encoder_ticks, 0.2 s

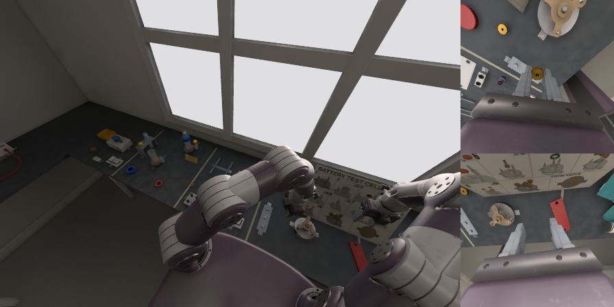R joints 24 45 5 94 0 36 150, 461 -375 225, -1 0 -100, 10 -100 -1, 50. L joints -40 46 22 83 0 29 155, 399 -95 158, 0 0 -100, -90 -43 0, 24. Torso joints 899. Base. Camera 15 27 913, 60 28 -75, 42 -91 0
2326,2555,2110,3123,2043,2459,3758,50,1596,2566,2300,2989,2049,2380,3815,24,899,0,0,2048

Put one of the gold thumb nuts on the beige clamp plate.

2324,2554,2111,3123,2041,2459,3762,50,1598,2565,2301,2991,2050,2379,3812,16,899,0,-37,2048
